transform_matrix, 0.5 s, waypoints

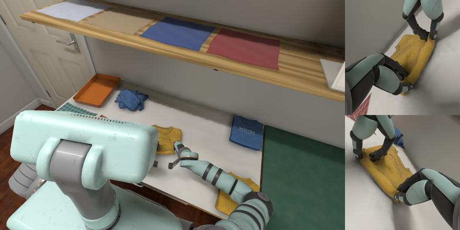R 473 -16 825, 19 14 -97, 80 55 24, 0, tips 14 34 104, 18 46 106, 4 46 104. L 436 90 817, 18 0 -98, -98 1 -18, 15, tips 13 -24 105, 18 -51 106, 3 -52 105. Base. Camera -2 -145 1641, 64 22 -74, 38 -92 5
right matrix: -0.573 0.797 0.193 0.473 0.819 0.555 0.144 -0.016 0.008 0.240 -0.971 0.825; gripper: 0.000; thumb: 0.014 0.034 0.104; index: 0.018 0.046 0.106; middle: 0.004 0.046 0.104
left matrix: -0.005 -0.984 0.180 0.436 -1.000 0.005 0.000 0.090 -0.001 -0.180 -0.984 0.817; gripper: 0.015; thumb: 0.013 -0.024 0.105; index: 0.018 -0.051 0.106; middle: 0.003 -0.052 0.105
base: 0.000 0.000 0.000

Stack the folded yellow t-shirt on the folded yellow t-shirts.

right matrix: -0.573 0.797 0.192 0.473 0.820 0.555 0.143 -0.016 0.007 0.240 -0.971 0.825; thumb: 0.019 0.071 0.079; index: 0.016 0.019 0.090; middle: 0.004 0.034 0.098
left matrix: -0.005 -0.985 0.174 0.439 -1.000 0.005 -0.001 0.090 0.000 -0.174 -0.985 0.814; gripper: 0.000; thumb: 0.013 -0.028 0.104; index: 0.018 -0.040 0.105; middle: 0.003 -0.048 0.105
